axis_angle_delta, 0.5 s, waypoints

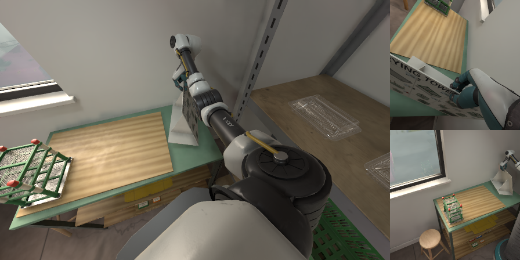R 584 -421 314, -18 -21 -96, 65 71 -27, 0, tips 15 40 124, 27 51 125, 5 53 125, -10 43 56, -22 42 51. Base. Head -40 52. Camera 51 -54 751, 47 -40 -79, -64 -77 0

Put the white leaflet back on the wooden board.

position: 0.2 1.4 1.2; rotation: -0.03 0.00 -1.00 16.9; thumb: 0.5 3.3 -1.7; index: -0.7 -1.5 -0.7; middle: 0.0 -1.7 -1.0; ring: 0.0 -0.1 0.0; little: 0.0 0.0 0.0
base: 0.0 0.0 0.0
